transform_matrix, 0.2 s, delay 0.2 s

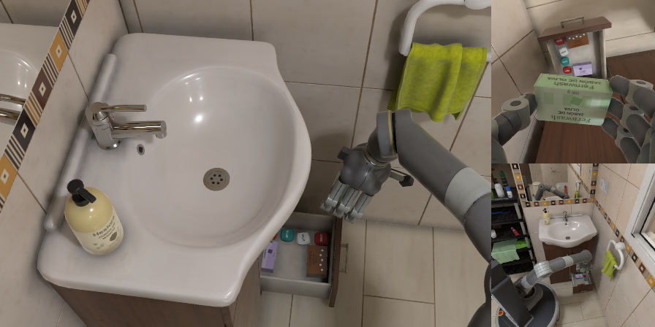R 550 -295 516, 24 13 -96, -51 86 -1, 85, tips 0 -56 176, 30 52 178, 0 52 178, -30 51 178. Camera 94 256 1709, 46 -29 -84, -59 -80 -5
matrix: -0.824 -0.514 0.240 0.550 -0.496 0.858 0.132 -0.295 -0.274 -0.011 -0.962 0.516; gripper: 0.085; thumb: 0.000 -0.056 0.176; index: 0.030 0.052 0.178; middle: 0.000 0.052 0.178; ring: -0.030 0.051 0.178

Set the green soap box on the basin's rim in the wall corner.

matrix: -0.831 -0.502 0.238 0.544 -0.483 0.865 0.138 -0.303 -0.275 0.000 -0.961 0.552; gripper: 0.070; thumb: 0.000 -0.040 0.175; index: 0.030 0.045 0.177; middle: 0.000 0.044 0.177; ring: -0.030 0.044 0.177
